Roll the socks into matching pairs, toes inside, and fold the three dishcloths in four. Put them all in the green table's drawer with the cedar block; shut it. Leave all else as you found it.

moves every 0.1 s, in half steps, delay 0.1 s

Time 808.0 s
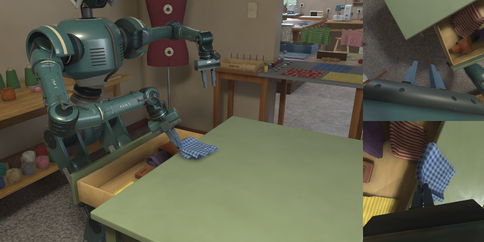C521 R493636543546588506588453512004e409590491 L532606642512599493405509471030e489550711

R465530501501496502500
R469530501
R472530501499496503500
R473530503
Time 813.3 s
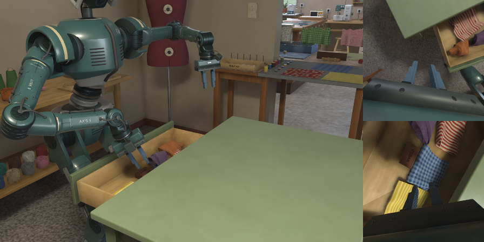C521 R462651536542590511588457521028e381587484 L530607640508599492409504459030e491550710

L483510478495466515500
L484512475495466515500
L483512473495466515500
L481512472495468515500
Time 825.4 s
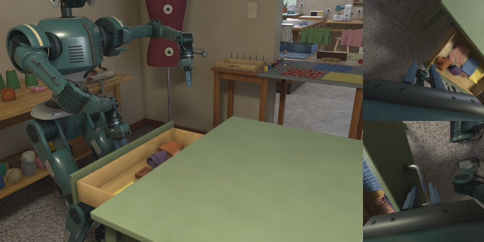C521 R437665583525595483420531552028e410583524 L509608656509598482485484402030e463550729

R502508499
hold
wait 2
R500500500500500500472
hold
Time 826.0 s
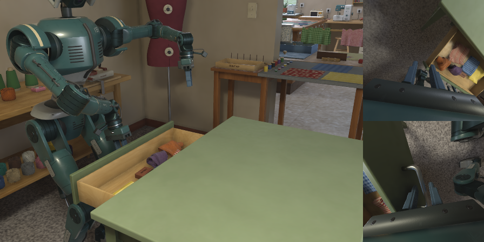C521 R437666583526595483421531552028e410584524 L509608656510598482485484402030e463550729

hold
hold
hold
hold
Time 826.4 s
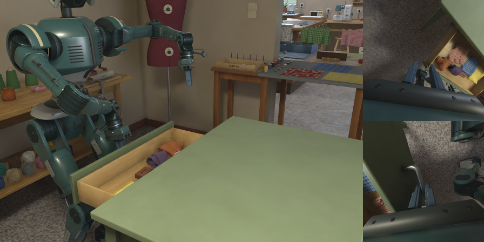C521 R437666583526595483420531552010e410584524 L509608656509598482485483402030e463550729

R502500499500502500500
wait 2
R508500494498504497500
R517500489497504495500
R528500481496504493500
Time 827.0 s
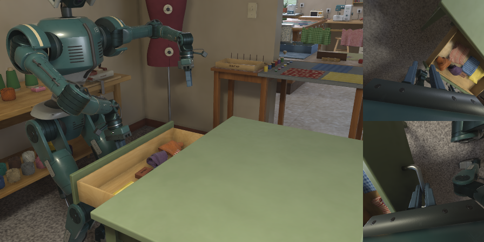C521 R437666583526595483420531551010e410584524 L509608656510598482485483402030e463550729

R537498476493504490500
R540498474493504490500
R542498472493504490500
R543498471493504490500
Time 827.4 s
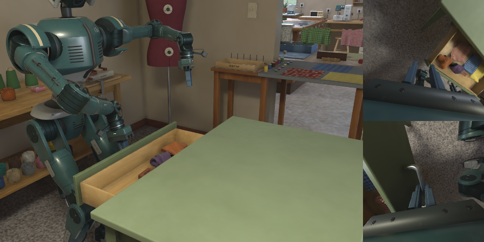C521 R442666580530594481421535550010e410582523 L509608656510598482485483402030e463550729

R543498471493504490500
R545498470492504488500e506492501
R547498469491504487500e507492503
R550498467491504487500e507492503
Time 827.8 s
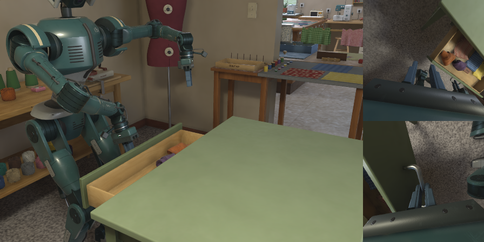C521 R449666575535591478423541548010e411581523 L509608656510598482485483402030e463550729

R552498466493504486500e504496502
R553498465492504484500e504496502
R553498465490504485500
R553498465490504485500
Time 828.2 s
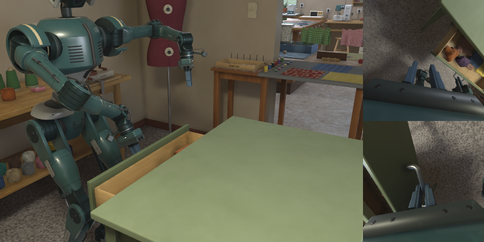C521 R458666570542587474427550546010e412580523 L509608656510598482485483402030e463550729

R552498463490504485500
R552498463490504485500
R551498464490504485500
R551498464491504482500
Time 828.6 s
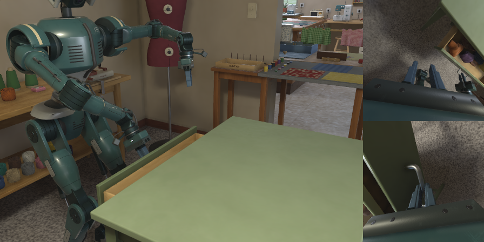C521 R467666564549581469431558543010e412580524 L509608656510598482485483402030e463550729

R551498464491504482500e508500509
R552498463490504485500
R551498464490506485500
R549496465491504482500
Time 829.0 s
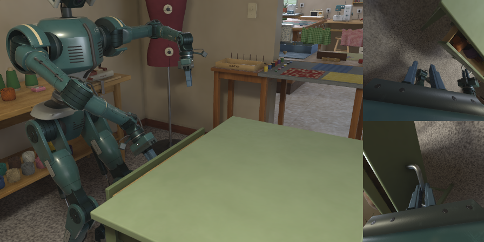C521 R476666558557574464437567539010e414580526 L509608656510598482485483402030e463550729

R546496468492504484500
R543498467491504487500
R541498468492504488500
R541498468494504487500
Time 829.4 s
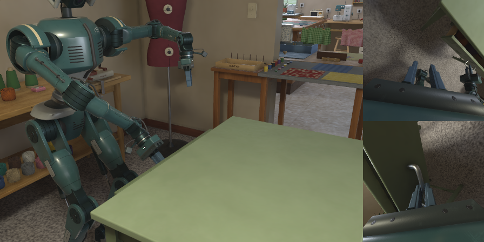C521 R484665553563567460443575535010e414582528 L509608656510598482485483402030e463550729

R543498467495504489500e507502514
R541498468495504489500
R540498469493504490500
R535498472493504490500
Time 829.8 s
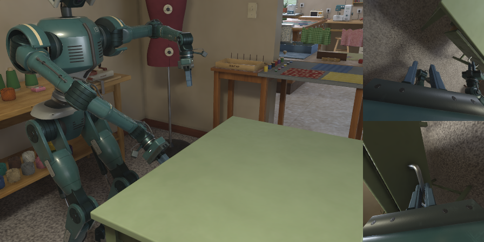C521 R491665548567561458448579532010e415582530 L509608656510598482485483402030e463549729

R530498476495504489500
R525496479494504487500
R520496482495504489500
hold
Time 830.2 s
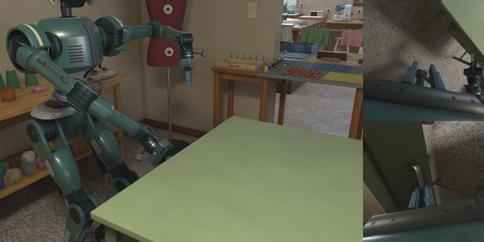C521 R496665546571555456453583529010e415584532 L509608656510598482485483402030e463549729

hold
R506498491498504497500
hold
hold
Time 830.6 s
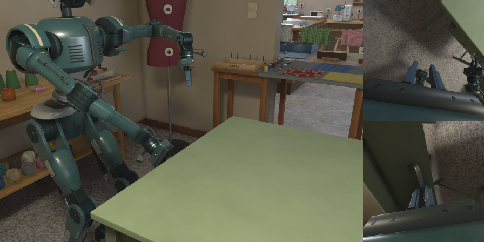C521 R496665545571554455454584528010e416585533 L509608656510598482485483402030e463549729

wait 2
R511498488
R516498485
R520498482
R521498481
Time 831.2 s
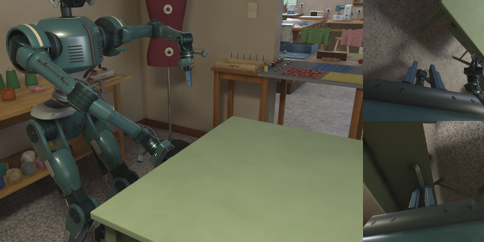C521 R498665544571554455454584528010e416585533 L509608656510598482485483402030e463549729

R521498481
R520498482
R518498483
R518498481
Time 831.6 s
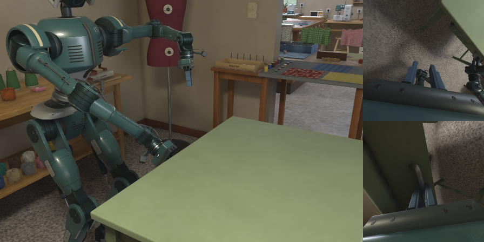C521 R499665543571554455454584528010e416585534 L508608656510598482485483402030e463549729

hold
hold
R515498483
R510498486499504496518
R506498491
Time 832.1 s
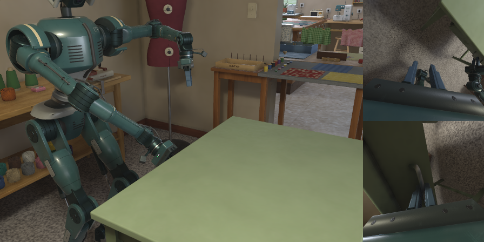C521 R500665543571554454454584528013e416585534 L509608656510598482485483402030e463549729

R501500494
R493502504
R493500504
hold
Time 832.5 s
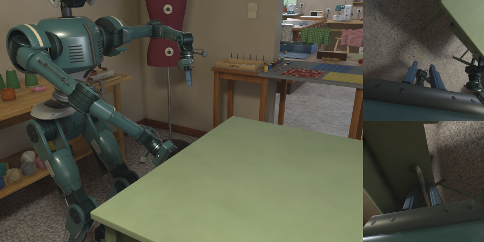C521 R500665543571553453456585529028e416585534 L509608656509598482485484402030e463549729

R497500502
R490494507
R480486513
R472478519
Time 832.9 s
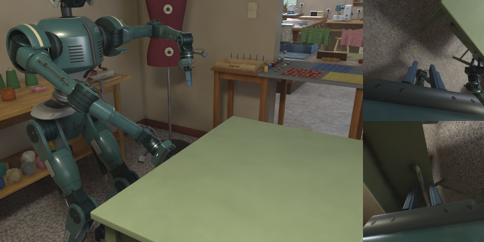C521 R497663544571553453456585529028e415585532 L509608656509598482485483402030e463549729

R465476523
R465476523
R463474524501500502508
R458474520502500503500
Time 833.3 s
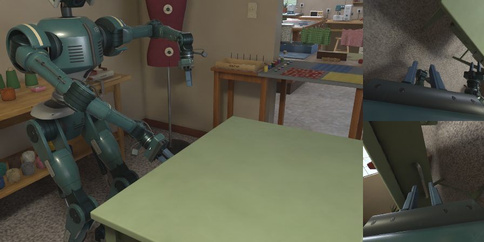C521 R490658549571553454456585529031e414582528 L509608656509598482485483402030e463549729

R453474516503500505513
R446472509503500505500e489476469
R440470504503500505508
R434470498502500506500
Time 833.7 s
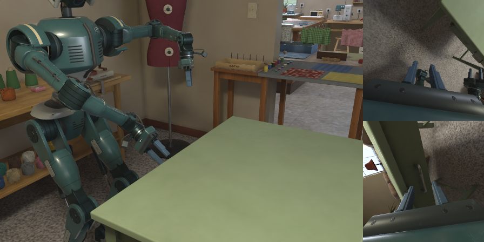C521 R478652551569557455453582531052e411578521 L509608656509598482485483402030e463550729

R432468495503500508508
R434468491504500507500
R433468489504500507508e472470461
R431468483504500507500
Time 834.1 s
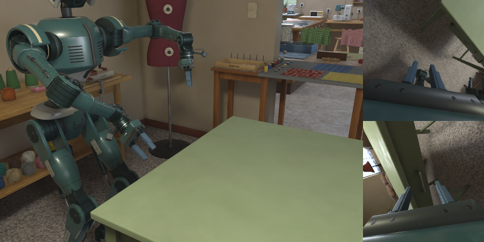C521 R464645550566561457449579534068e405572512 L509608656509598482485483402030e463550729

R426466479506500508508
R421464471506502508500
R418462466507500510508
R415462462507500510500e410472447
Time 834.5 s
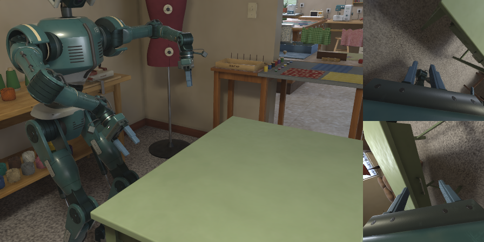C521 R447637544562567460444574537085e393565502 L509608656509598482485483402030e463550729

R417462461506500508507e395476450
R424466461506500508500e390480460
R435472466505500511508e396480470
R453480476507500510500e422480484
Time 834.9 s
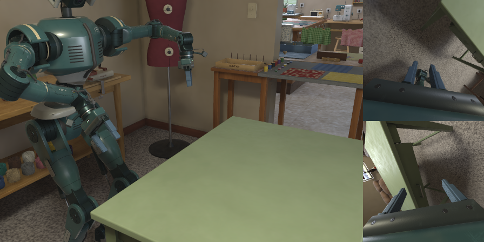C521 R431630536557573463438568540100e370560493 L509608656509598482485483402030e463550729

R470486484506500508500
R485494491
hold
R500500500
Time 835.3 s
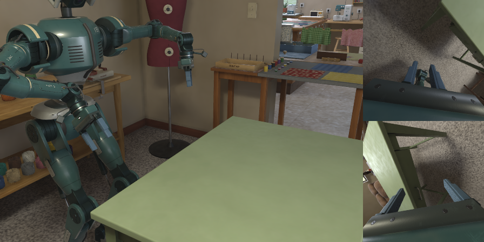C521 R427628534554577465436564542100e363558492 L509608656509598482485483402030e463550729

hold
hold
hold
hold
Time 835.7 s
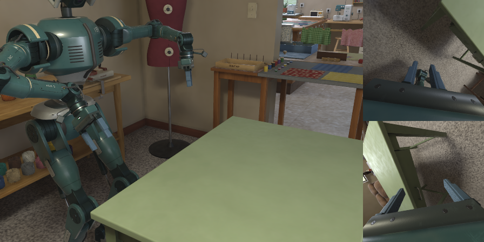C521 R427628534554576465436564542100e364558492 L509608656509598482485484402030e463550729

hold
hold
hold
hold
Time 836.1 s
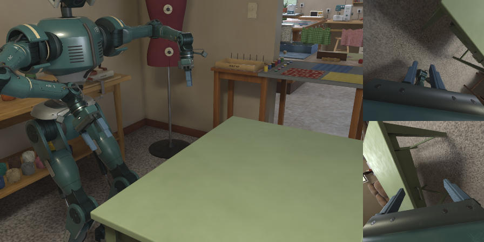C521 R427628534554576465436564542100e364558492 L509608656509598482485484402030e463550729

done
